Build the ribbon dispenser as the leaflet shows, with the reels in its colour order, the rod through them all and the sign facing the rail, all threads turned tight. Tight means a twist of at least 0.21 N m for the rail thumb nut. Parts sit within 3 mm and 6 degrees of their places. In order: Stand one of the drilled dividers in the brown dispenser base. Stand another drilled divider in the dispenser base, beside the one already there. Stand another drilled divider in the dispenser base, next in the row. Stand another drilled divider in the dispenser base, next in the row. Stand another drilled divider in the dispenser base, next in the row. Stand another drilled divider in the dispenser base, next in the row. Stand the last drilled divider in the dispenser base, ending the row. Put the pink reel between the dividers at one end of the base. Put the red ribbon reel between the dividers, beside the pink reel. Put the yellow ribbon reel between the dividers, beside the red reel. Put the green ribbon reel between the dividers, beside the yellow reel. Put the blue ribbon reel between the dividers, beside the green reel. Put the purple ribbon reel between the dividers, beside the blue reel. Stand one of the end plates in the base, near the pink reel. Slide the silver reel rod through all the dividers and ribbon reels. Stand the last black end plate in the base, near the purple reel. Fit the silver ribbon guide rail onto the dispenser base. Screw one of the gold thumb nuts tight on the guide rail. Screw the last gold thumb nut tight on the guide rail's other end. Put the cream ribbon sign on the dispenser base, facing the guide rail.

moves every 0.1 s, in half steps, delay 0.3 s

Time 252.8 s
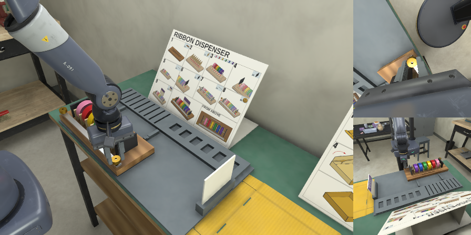C538 R453644383501600500412501453025e424510360

R499498498500518500500
R499498498500542500500
R499498498500552500500
R499498498500554500500
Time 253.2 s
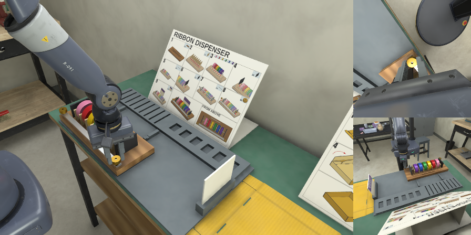C538 R453644383501600500408501460025e424510360

R499498498500556500500
R499498498500556500500
R499498498501558502500
R499498498501556502500
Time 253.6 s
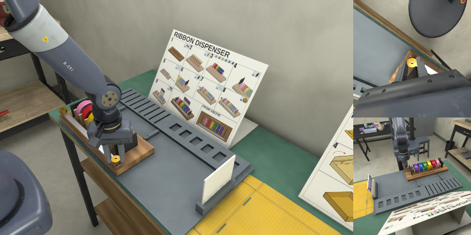C538 R453644383501600500400501499025e424510360

R499498498500538500500
hold
hold
R500500500502502499510
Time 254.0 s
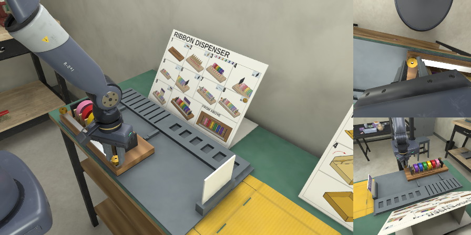C538 R453644383500600500406500535027e424510360

R500500500502502499506
hold
hold
R499498498
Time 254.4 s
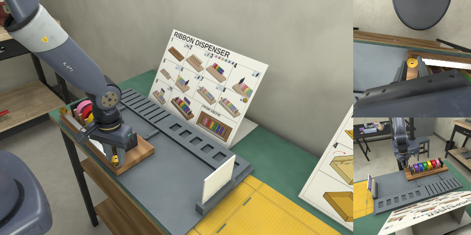C538 R453644383501600501407500536033e424510360

R499478498
R503454497500496500500
R524442491500482500500
R551440483500466500483
R564450478498454501500
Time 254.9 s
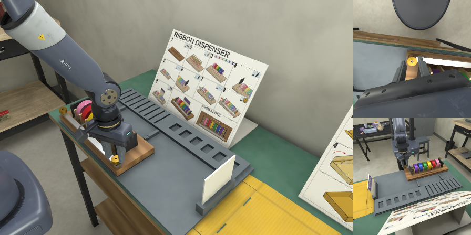C538 R453639382501600501406500535033e420507357

R564466478498448501500
R557476481500446500500
R549480484500446500500
R544482486499446498500
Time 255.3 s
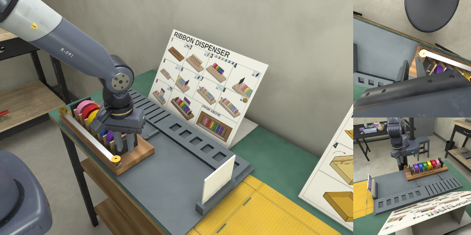C538 R466628379500600501400500504016e419506351

R540484487499446498500
R536486487500448500500
R536488487500446500500
R534490488500446500500
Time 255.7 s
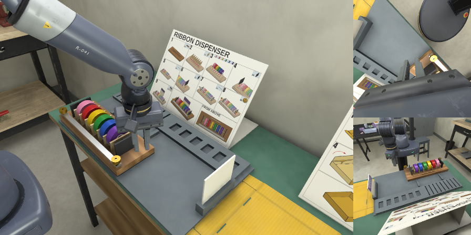C538 R476624376500600501407501464016e422506350

R533490490499446498500
R532490488499446498500
R532490488500446500500
R532492488500446500500
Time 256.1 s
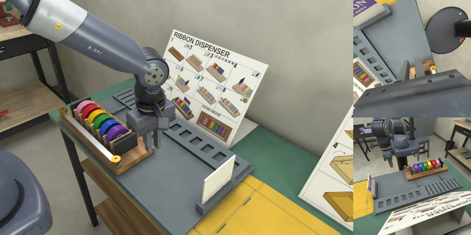C538 R484622373500600501429501429016e425508349

R532492488500446500500
R532492488500446500500
R534490489499446498500
R536490489499446498500
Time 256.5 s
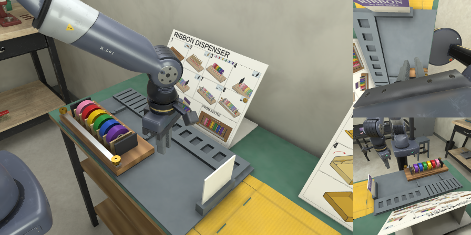C538 R491620371500600500463501407016e429509349

R536492487500446500500
R539492485500446500500
R541492485500446500500
R548492485500446500500
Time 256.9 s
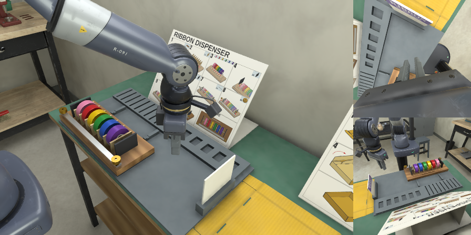C538 R499618369500600500504500400016e433511348

R553492483499446498500
R564496478499448498500
R574500475500450500500
R566510476500460500500
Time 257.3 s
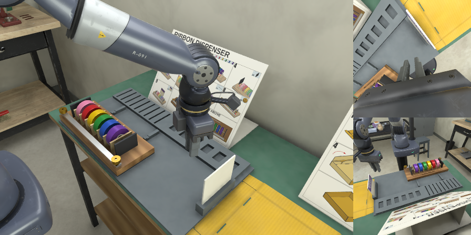C538 R509617365500600500543500410016e439515347

R547520483499472498500
R524520491499484498500
R508516497
R500510500
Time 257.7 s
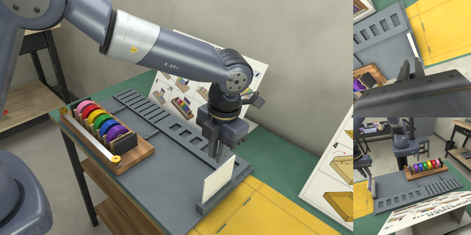C538 R523619361500600500568500427016e449522346

R498506501
hold
R497500499
hold
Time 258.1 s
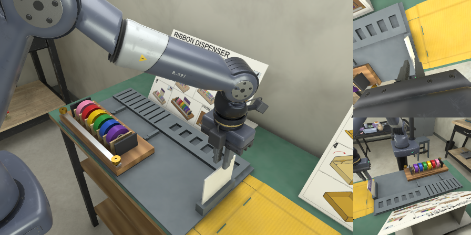C538 R524621361501600500570500429016e451524346

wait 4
R496500501
hold
R498498501
hold
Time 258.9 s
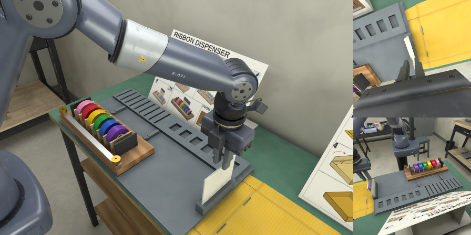C538 R524622361501600500570500429016e451524346

hold
R499518498
R497536499
R497538499
R497526499
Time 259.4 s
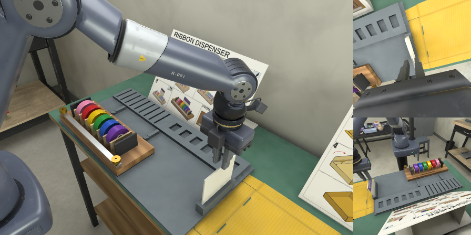C538 R524622361501600500570500429016e451524346

R499518498
R499510498
R498504501
hold
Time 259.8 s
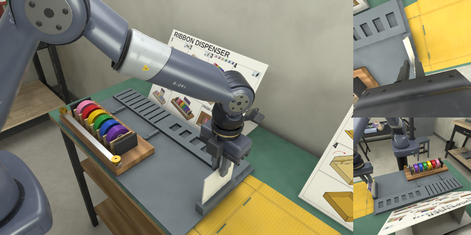C538 R524630361501600500570500429016e454527347

hold
R499498498500500500484
hold
hold
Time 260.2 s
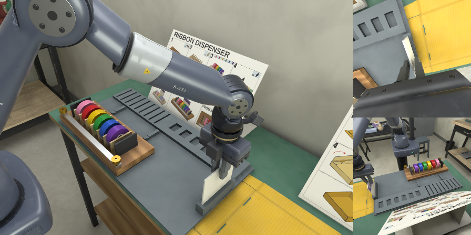C538 R524631361501600500570500429016e454527347

hold
hold
hold
R498474501
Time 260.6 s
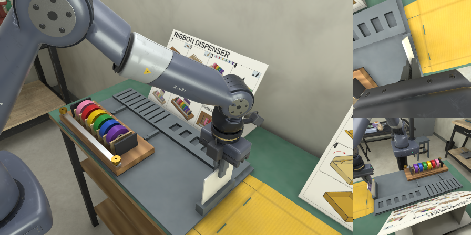C538 R524631361501600500570500429003e454527347

R498446501
R496424501500498500500
R491420505
R472432527501492502500
R450452548501486502500
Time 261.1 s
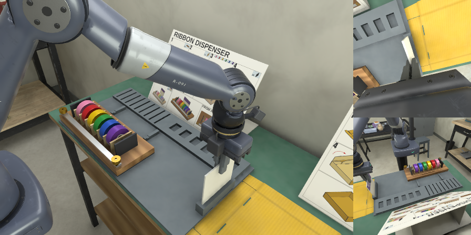C538 R524623361501600500570499429003e450523346

R434468565501478502500
R426478572501472502500
R424484573501466504500
R424486573502460506500
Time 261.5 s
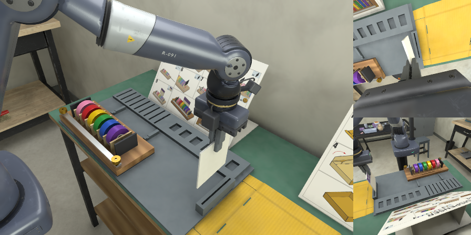C538 R516610368500600500576500435003e441516349

R426490570502454506500
R429492567502450506500
R434494563503448508500
R437496560505448507500
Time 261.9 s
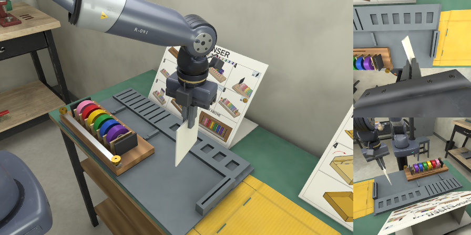C538 R500607384497600500591503458003e431512354

R439498559504448505500
R440500556502448506500
R438502557502448506500
R435504560504450505500
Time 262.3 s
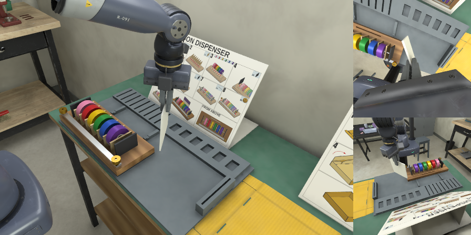C538 R485606398493600501600507497003e425510358

R431506566504450505500
R429510569502452506500
R428514571502458506500
R428520569504466505500
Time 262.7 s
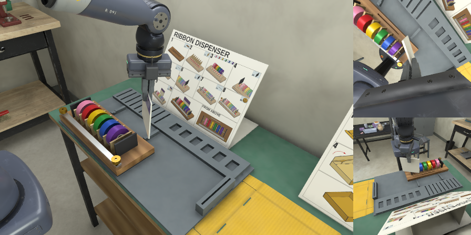C538 R471607411490599498593510536003e421510364

R431530566503474503500
R437538560501478502500
R457542539501484502500
R477538519503492501500
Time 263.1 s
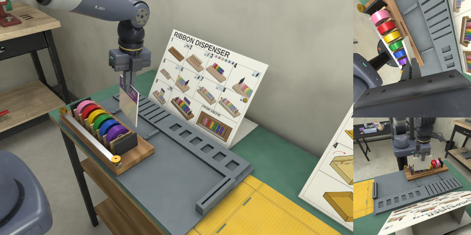C538 R455611427487599496578513562003e418512372

R491528505503496501500
R497518499
R499510498
R499504498
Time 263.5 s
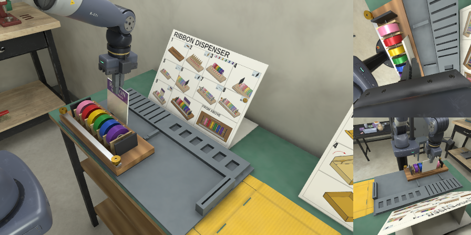C538 R447620435487599495571513569003e418515378

hold
hold
R501498497
hold
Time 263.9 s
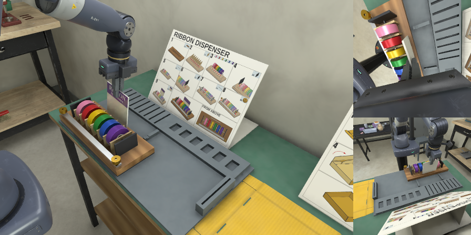C538 R447622435486599495571513570003e418516379

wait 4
R500498496
hold
hold
hold
R499504498
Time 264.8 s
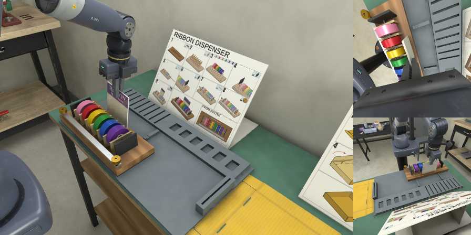C538 R447622434486599495571513570003e418516379

R499508498
R501510497499500503500
R501508497
R504506499
R504504499501500497500
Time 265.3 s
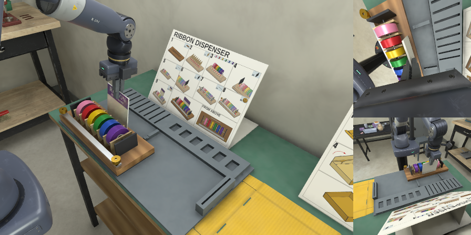C538 R447624434486599495570514570003e419517380

R500504496504500494500
R495504491505498490500
R491502493504498488500
R489504493503500486500
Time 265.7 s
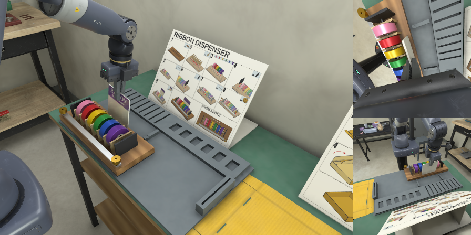C538 R448625434487599495571513570003e419517380

R489508493502502489500
R492512495503502490500
R492510496502502493500
R495508498502502493500
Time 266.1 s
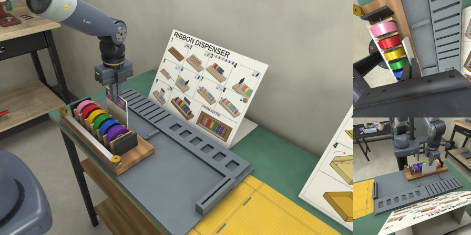C538 R445627433496600499571504570003e415514378

R497504497
R499500498500502500500
hold
hold
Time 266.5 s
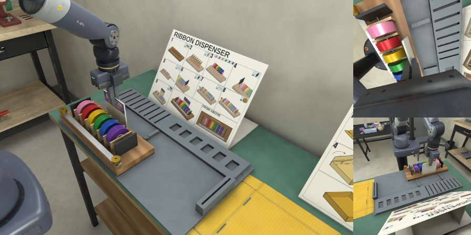C538 R444628433501600500572499569003e414514378

R499500498500500500519
hold
hold
R499500498
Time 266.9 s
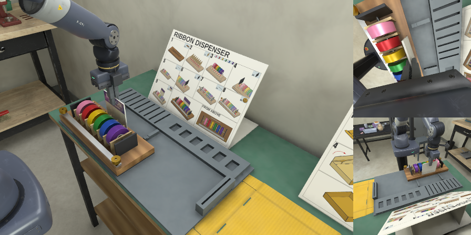C538 R444628433500600500572500569003e414514378

R499496498
R499478498
R499456498500500500540
R498434494500500500540
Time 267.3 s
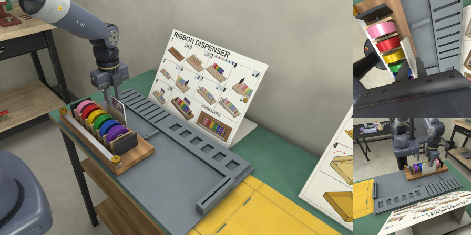C538 R444629433500600500572500569022e414514378

R492420490500500500540
R476426475500500500535
R460440460
R459456458
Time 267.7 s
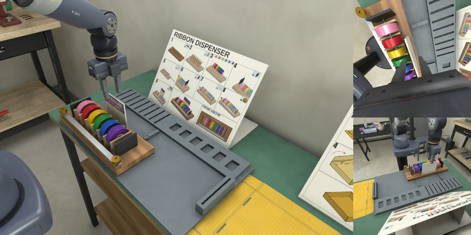C538 R443616432500600500572500569044e410509371

R468468465
R479482478
R486488486
hold
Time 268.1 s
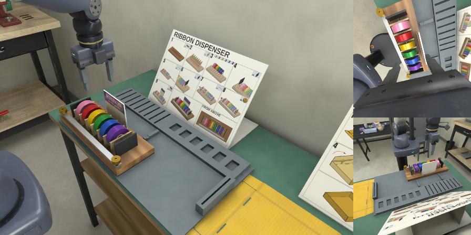C538 R435605424501600500572500569070e402504360

R499498496
hold
hold
hold
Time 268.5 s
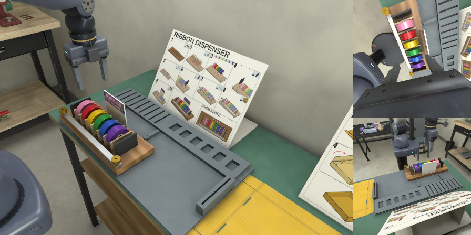C538 R433604422501600500572500569070e401503357

hold
hold
hold
hold
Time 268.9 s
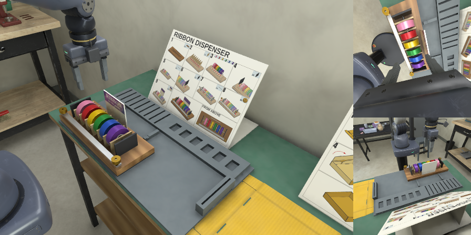C538 R433604422500600500572500569070e401503357

hold
hold
hold
hold
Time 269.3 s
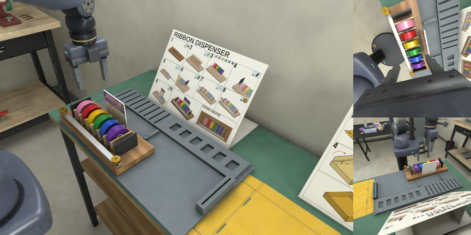C538 R433604422500600500572500569070e401503357

done
